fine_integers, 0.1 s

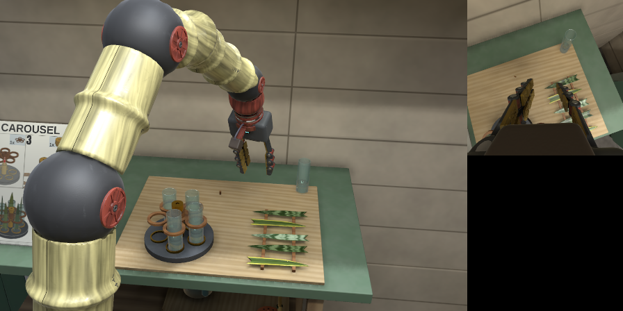R 576 -450 1023, 29 -23 -93, -64 -77 -1, 53. Camera -454 -66 1665, 83 -26 -49, -29 -96 1
57553,-44951,102271,27908,-10134,5400,5309

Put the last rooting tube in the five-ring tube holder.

59613,-50053,101940,27472,-10785,5431,5309
